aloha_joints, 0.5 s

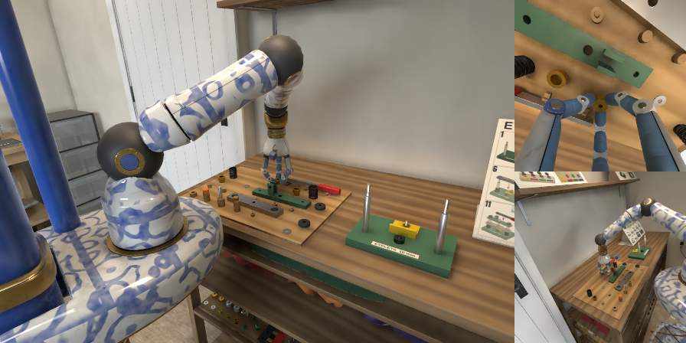R joints 23 63 59 93 -60 62 -44, 550 133 47, 0 0 -100, -15 99 1, 19, tips 0 -17 146, 15 8 146, -15 9 146. Torso joints 538. Base. Camera -104 -559 464, 59 72 -38, 76 -65 -6
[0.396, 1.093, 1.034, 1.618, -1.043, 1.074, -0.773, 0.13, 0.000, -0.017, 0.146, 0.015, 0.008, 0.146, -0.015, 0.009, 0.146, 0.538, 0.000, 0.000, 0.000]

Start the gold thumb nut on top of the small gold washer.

[0.609, 1.013, 1.085, 1.648, -0.981, 1.116, -0.867, 0.02, 0.000, -0.006, 0.141, 0.002, 0.002, 0.139, -0.002, 0.000, 0.138, 0.538, 0.000, 0.000, 0.000]
